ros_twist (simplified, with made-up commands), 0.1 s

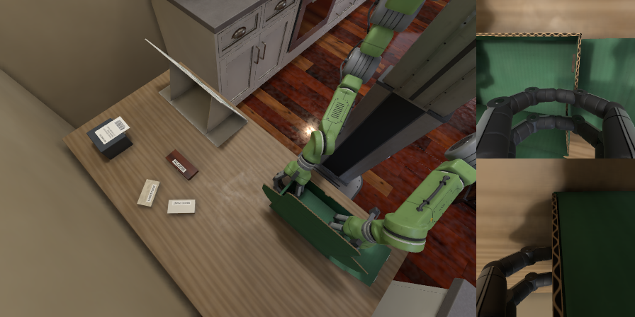R 477 -131 815, 58 2 -81, -3 100 1, 4, tips 19 -8 129, 18 12 130, -18 11 132, -18 -9 130. L 472 93 861, 6 -18 -98, 1 98 -18, 0, tips 18 5 129, 18 -5 130, -18 -5 127, -18 6 126. Base. Camera 766 -115 1625, -31 -27 -91, -69 73 2

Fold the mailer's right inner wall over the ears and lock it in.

right_twist: {linear: {x: -0.013, y: 0.001, z: 0.021}, angular: {x: 0.00, y: 0.30, z: 0.00}}
right_gripper: {position: 0.000}
right_thumb: {thumb_x: 0.000, thumb_y: 0.000, thumb_z: 0.000}
right_index: {index_x: 0.000, index_y: 0.000, index_z: 0.000}
right_middle: {middle_x: 0.000, middle_y: 0.000, middle_z: 0.000}
right_ring: {ring_x: 0.000, ring_y: 0.000, ring_z: 0.000}
left_twist: {linear: {x: -0.003, y: 0.001, z: 0.002}, angular: {x: 0.00, y: 0.00, z: 0.00}}
left_gripper: {position: 0.000}
left_thumb: {thumb_x: 0.000, thumb_y: 0.000, thumb_z: 0.000}
left_index: {index_x: 0.000, index_y: 0.000, index_z: 0.000}
left_middle: {middle_x: 0.000, middle_y: 0.000, middle_z: 0.000}
left_ring: {ring_x: 0.000, ring_y: 0.000, ring_z: 0.000}
cmd_vel: {linear: {x: 0.000, y: 0.000}, angular: {z: 0.00}}
